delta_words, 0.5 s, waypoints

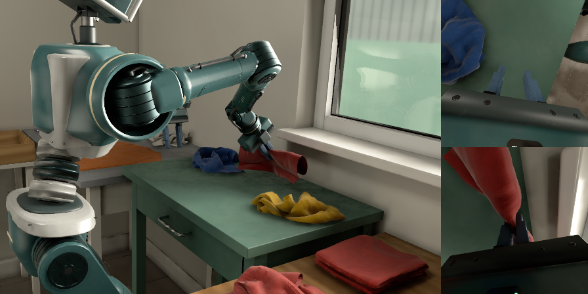R 175 372 1437, 55 75 37, 62 -66 42, 8. L -144 380 1549, 15 97 -21, -82 0 -57, 36. Base. Camera 1291, 1 24 97, 100 -4 0

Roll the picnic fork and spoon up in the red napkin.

R right 66 down 10 near 2 tipaway 1 tipright 2 close 2 L right 0
